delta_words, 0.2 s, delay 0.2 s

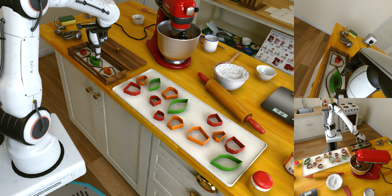R -218 655 1056, -1 100 0, -46 -1 89, 24, tips 21 34 177, 21 99 178, 9 61 101, -14 58 90, -30 55 83. Base. Camera 1649, 4 67 74, 100 -6 0

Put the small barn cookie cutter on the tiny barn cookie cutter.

R right 76 near 88 tipnear 1 cw 14 close 1t500500500i500500500m500500504r500500503l501501501 B500500500
